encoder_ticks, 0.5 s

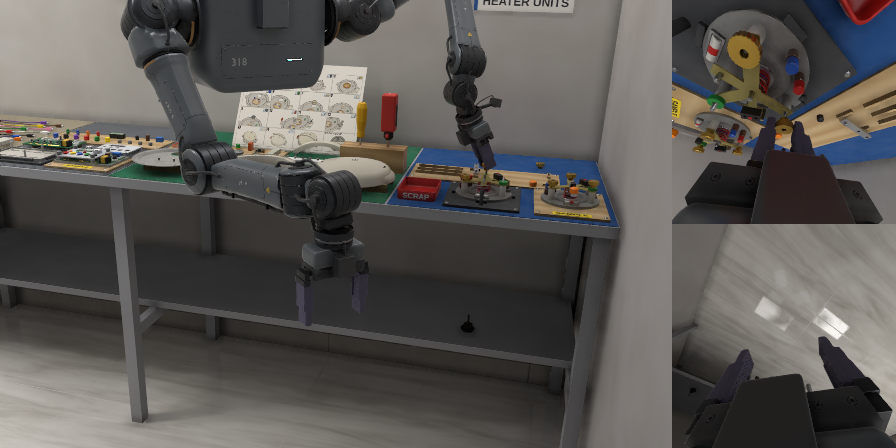R joints 30 -7 -11 69 0 -100 13, 587 -120 -3, 0 0 -100, 0 -100 0, 94. L joints 16 119 -72 133 -32 -35 1, 173 593 82, 11 44 -89, -97 25 0, 25. Torso joints 537. Base. Camera 1499 -656 531, -81 48 -34, 50 86 2
2390,1973,1921,2836,2043,911,2200,94,2233,3408,1228,3566,1679,1647,2059,25,537,0,0,2048

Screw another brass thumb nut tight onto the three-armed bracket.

2390,1972,1921,2836,2043,911,2201,94,2229,3393,1221,3557,1688,1638,2054,16,537,0,0,2048
